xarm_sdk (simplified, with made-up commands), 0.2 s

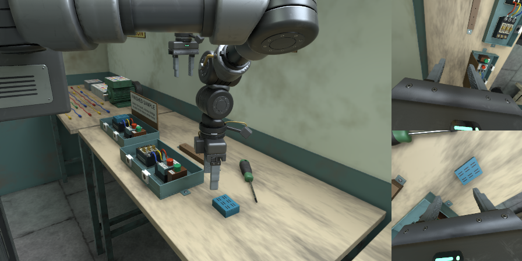R 439 -241 899, 0 0 -100, -40 -92 1, 75. L 594 179 1103, 0 0 -100, -100 0 0, 54. Camera 73 -736 1272, 50 78 -36, 85 -53 2
right.set_servo_cartesian([439.4, -240.9, 898.8, 179.7, 0.0, -23.4])
right.set_gripper_position(577)
left.set_servo_cartesian([594.2, 179.4, 1102.8, -179.9, -0.1, -90.1])
left.set_gripper_position(415)

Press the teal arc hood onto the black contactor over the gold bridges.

right.set_servo_cartesian([451.4, -280.2, 883.6, 179.7, 0.0, -5.6])
left.set_servo_cartesian([594.3, 180.0, 1102.3, -179.9, 0.1, -90.1])
